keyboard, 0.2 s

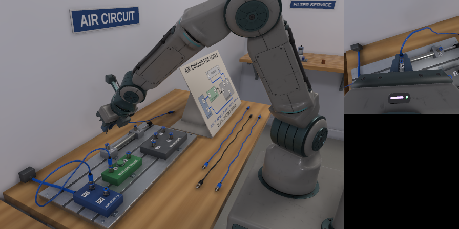R -211 388 771, -50 75 44, 67 1 74, 10. Base. Camera 516, 0 41 91, 100 0 0

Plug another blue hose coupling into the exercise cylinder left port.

> d1 f5 s5 i2 q3 j2 x10
